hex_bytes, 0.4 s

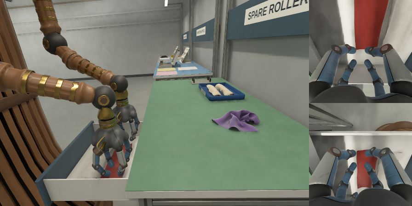R -184 438 496, 0 100 -5, -67 4 74, 45, tips 0 -32 179, 32 0 179, 0 32 179, -32 0 179. L -173 440 731, 1 100 5, -74 4 -67, 45, tips 0 32 179, 32 0 179, 0 -32 179, -32 0 179. Base. Camera 1186, -2 34 94, 100 7 0

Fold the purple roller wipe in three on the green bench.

8097FE7D0800800800C3F8008008008008008008008008008008008007FB7FF7CD800800800C3D800800800800800800800800800800800800800800800
